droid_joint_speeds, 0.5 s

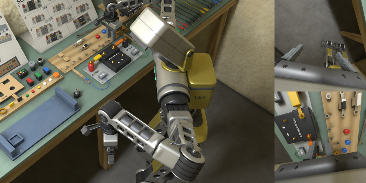R joints 82 102 -84 117 -89 87 -29, 292 -459 951, 0 1 -100, 70 -71 0, 25. L joints 1 115 22 126 -56 93 -139, 293 312 1115, 0 0 -100, 0 -100 0, 110. Torso joints 411. Base. Camera 278 1031 2279, -6 -64 -76, -100 5 4

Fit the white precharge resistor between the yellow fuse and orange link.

[-0.10, -0.66, 0.04, -0.85, -0.07, -0.03, -0.19, 0.77, 0.00, 0.00, 0.00, 0.00, 0.00, 0.00, 0.00, 0.00, 0.000, 0.000, 0.000, 0.000]
